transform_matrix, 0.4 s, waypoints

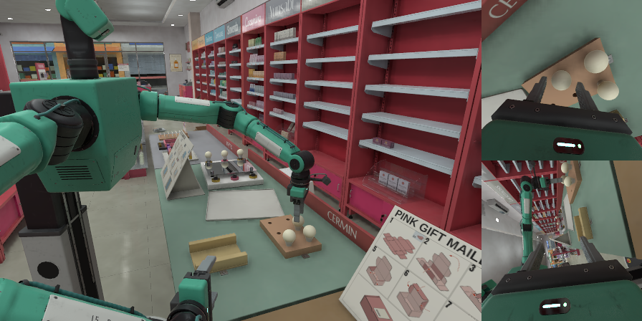R 412 -351 182, 22 96 -16, 0 -16 -99, 74. L 709 91 90, 0 0 -100, -42 -91 0, 60. Base. Camera 465 -875 618, 3 95 -30, 100 -4 -2
right matrix: 0.976 0.004 0.216 0.412 -0.213 -0.164 0.963 -0.351 0.040 -0.987 -0.159 0.182; gripper: 0.074
left matrix: 0.909 -0.418 0.000 0.709 -0.418 -0.909 -0.001 0.091 0.001 0.000 -1.000 0.090; gripper: 0.060
base: 0.000 0.000 0.000

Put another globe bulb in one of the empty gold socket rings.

right matrix: 0.976 0.006 0.216 0.412 -0.212 -0.163 0.964 -0.351 0.041 -0.987 -0.158 0.183
left matrix: 0.903 -0.430 0.010 0.709 -0.430 -0.903 -0.002 0.092 0.010 -0.002 -1.000 0.060
base: 0.000 0.000 0.001
